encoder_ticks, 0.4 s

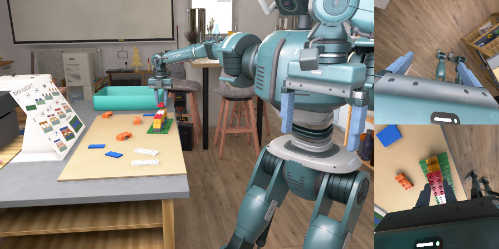R joints 82 125 -101 59 -77 78 -109, -21 -775 113, 0 -1 -100, -65 76 0, 31. L joints 113 61 -90 110 -72 104 -128, 401 272 302, 1 -1 -100, 0 -100 1, 110. Torso joints 387. Base. Camera 921 552 487, -61 -74 -29, -77 64 -2
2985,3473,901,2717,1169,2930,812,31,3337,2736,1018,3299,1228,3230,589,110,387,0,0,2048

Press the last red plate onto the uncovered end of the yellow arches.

3007,3463,873,2677,1174,2923,734,0,3337,2736,1018,3299,1228,3230,589,110,387,0,0,2048
